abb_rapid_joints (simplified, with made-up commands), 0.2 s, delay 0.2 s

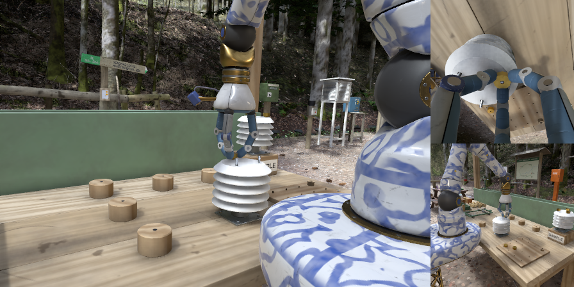R joints -40 18 -44 123 17 45 40, 424 8 139, 0 0 -100, 57 -82 0, 18, tips 0 -17 146, 15 9 146, -14 9 146. Torso joints 521. Camera -109 438 266, 80 -57 -16, -58 -82 4
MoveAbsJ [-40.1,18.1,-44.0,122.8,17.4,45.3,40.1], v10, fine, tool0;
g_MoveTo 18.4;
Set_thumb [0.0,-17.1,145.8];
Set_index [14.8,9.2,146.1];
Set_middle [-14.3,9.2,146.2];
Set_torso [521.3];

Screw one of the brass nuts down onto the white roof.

MoveAbsJ [-50.3,21.8,-56.7,122.9,24.8,47.1,83.4], v300, fine, tool0;
g_MoveTo 3.5;
Set_thumb [0.0,-11.7,143.3];
Set_index [5.2,5.6,142.0];
Set_middle [-5.8,1.6,141.7];
Set_torso [520.3];
